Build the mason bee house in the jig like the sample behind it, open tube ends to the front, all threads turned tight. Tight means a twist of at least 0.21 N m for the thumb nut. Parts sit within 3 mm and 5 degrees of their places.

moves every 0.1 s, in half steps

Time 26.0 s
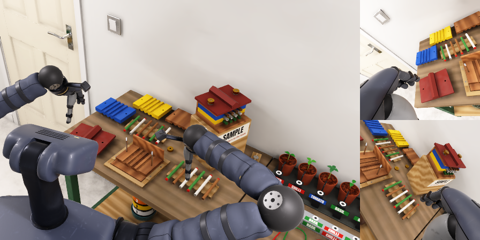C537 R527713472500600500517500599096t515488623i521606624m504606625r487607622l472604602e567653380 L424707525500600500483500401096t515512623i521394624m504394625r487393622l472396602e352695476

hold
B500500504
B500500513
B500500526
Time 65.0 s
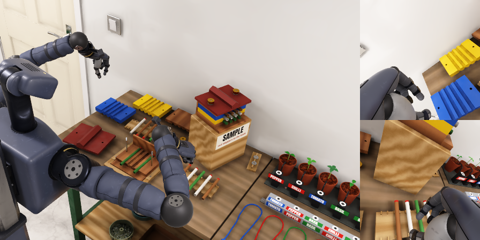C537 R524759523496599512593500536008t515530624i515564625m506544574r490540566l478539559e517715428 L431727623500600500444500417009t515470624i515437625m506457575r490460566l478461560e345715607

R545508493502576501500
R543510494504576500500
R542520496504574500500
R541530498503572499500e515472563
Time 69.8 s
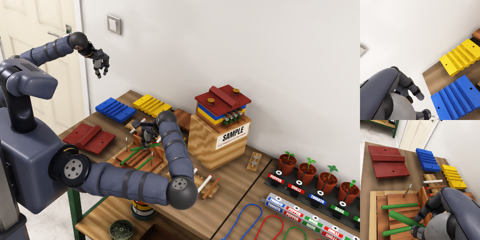C537 R484752534485599493460500592000t515537625i516558626m507545564r490542558l478542552e520709437 L431727623500600500444500417009t515470624i515437625m506457575r490460566l478461560e345715607

R448564543502426501500
R451572541502430501500e517490609
R458574533500442500500
R469570525500456500500
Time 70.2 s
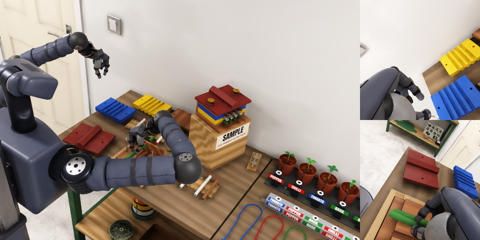C537 R475767542489598486423501563000t515537625i516558626m507545564r490542558l478542552e523706459 L431727623500600500444500417009t515470624i515437625m506457575r490460566l478461560e345715607

R483556513502474501500
R492540504502488501500
R498520499
R498506499
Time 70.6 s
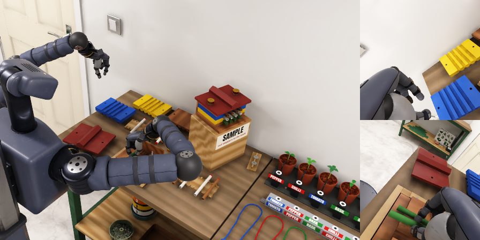C537 R473774543490598486417500556000t515537625i516558626m507545564r490542558l478542552e524710466 L431727623500600500444500417009t515470624i515437625m506457575r490460566l478461560e345715607

Rt502508497r500501499
R500500500
L501500498
R503502503498504499500 L511506493500508500500
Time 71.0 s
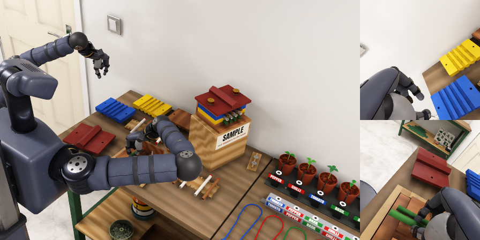C537 R473774543490598486418500557000t516537624i516558626m507545564r490542557l478542552e524710466 L431727623500600500444500417009t515470624i515437625m506457575r490460566l478461560e345715607

R504504506497508501500 L526512486500518500500
R504508506497508501500 L544524480500528500500
R505512504500506500500 L557538472500536500500
R503514503 L571550462500546500500
